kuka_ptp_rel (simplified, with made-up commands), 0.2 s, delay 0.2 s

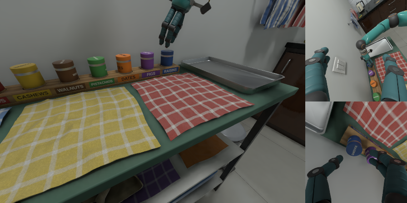R joints 71 71 -34 92 -97 85 86, 585 -304 123, 26 20 -94, -62 79 0, 63, tips 0 -41 145, 12 40 146, -12 40 146. L joints 148 53 -86 94 130 -32 46, 468 -160 499, 25 -87 -43, -78 8 -62, 126, tips 0 75 145, 12 -74 147, -12 -74 147. Torso joints 424. Base. Head -26 34. Camera 181 -39 176, 75 -37 -55, -44 -90 0

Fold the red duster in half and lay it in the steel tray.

R: PTP_REL {A1 1.36, A2 -0.50, A3 -1.10, A4 1.50, A5 -0.31, A6 3.25, A7 7.34}
R: GRIP(63.6)
